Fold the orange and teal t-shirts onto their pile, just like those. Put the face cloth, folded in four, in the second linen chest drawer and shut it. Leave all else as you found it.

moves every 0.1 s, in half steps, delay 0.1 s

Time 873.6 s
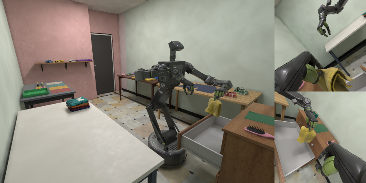C515 R609581521509600497594491467008t515530624i516564625m506543574r490541566l479539559e507543542 L671600530459585467566553553000t510463623i517449626m507455562r490457556l478458551e707577631

R501546502e502542499 L500546503e496544495
R501546502e502542499 L500544503e496544495
R500538503e502540499 L501538502e498540497
R500534503e502540499 L501538502e499538496
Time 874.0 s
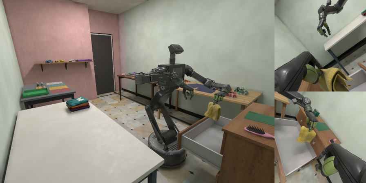C515 R609591521509600497594491467008t515530624i516564625m506543574r490541566l479539559e507552542 L671610530459585467566553553000t510463623i517449626m507455562r490457556l478458551e706586631

R500538503e502542499 L501538504e500538497
R500536503e503540498 L501536504e500538497
R501534502e503540498 L500534503e500538497
R502536503e503540498 L500536503e499540496
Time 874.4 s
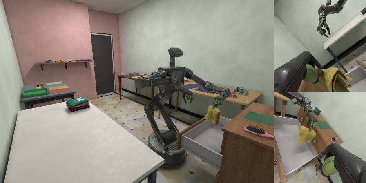C515 R608600521509600497594491467008t515530624i516564625m506543574r490541566l479539559e506561542 L671619530459585467566553553000t510463623i517449626m507455562r490457556l478458551e706595631

R501538504e502540499 L501536502e498540497
R500536503e502540499 L501536502e498540497
R500534503e502538499 L500534503e500538497
R500538503e502540499 L501540504e499540498
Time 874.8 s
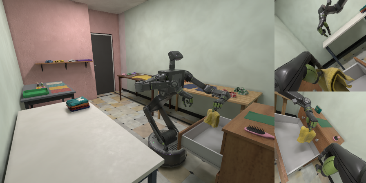C515 R609607521509600497594491467008t515530624i516564625m506543574r490541566l479539559e507569542 L671626530459585467566553553000t510463623i517449626m507455562r490457556l478458551e706603631

R500536503e502538499 L502536503e499536498
R501534502e502536499 L501534502e500536497
R501536502e502538499 L500536503e500538497
R500538503e502540499 L500538503e499540498
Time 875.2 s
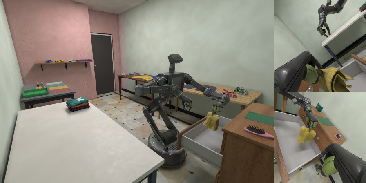C515 R609617521509600497594491467008t515530624i516564625m506543574r490541566l479539559e507577542 L671635530459585467566553553000t510463623i517449626m507455562r490457556l478458551e706611631

R501536504e502538499 L500534503e499538498
R501532504e502538499 L500532503e500536497
R501534502e502538499 L501536502e500538497
R501536502e502540499 L501536502e500540497
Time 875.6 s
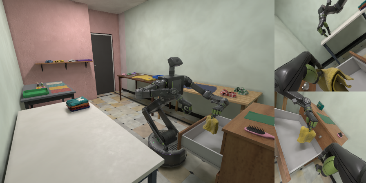C515 R609625521509600497594491467008t515530624i516564625m506543574r490541566l479539559e507586542 L671644531459585467566553553000t510463623i517449626m507455562r490457556l478458551e706620631

R500540503e502542499 L500540503e499542498
R500536503e500540500 L500536503e499538498
R500532503e502536499 L501532502e500536497
R501536502e502540499 L501536502e500538497
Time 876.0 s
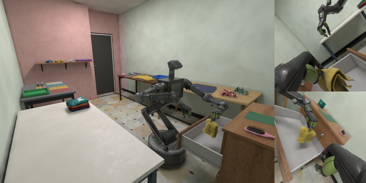C515 R609634521509600497594491467008t515530624i516564625m506543574r490541566l479539559e507594542 L671652531459585467566553553000t510463623i517449626m507455562r490457556l478458551e706628631

R501538502e502540499 L500538503e499540498
R500536503e502538499 L500536503e499538498
R500528503e500536500 L500528503e502534499
R500522503e502534499 L501522502e503530498
